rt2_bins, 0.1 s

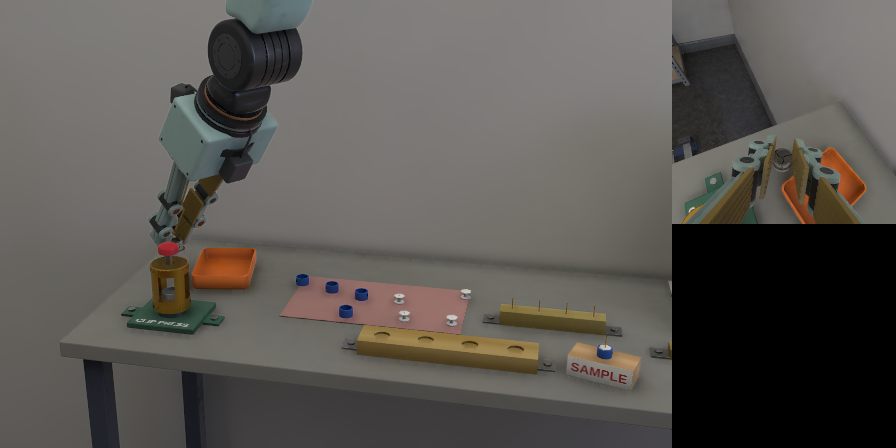R 849 -505 86, 49 -30 -82, -51 -86 1, 23. Camera 331 643 544, 22 -91 -34, -97 -23 0

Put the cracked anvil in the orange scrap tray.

0 117 119 127 128 128 124 226
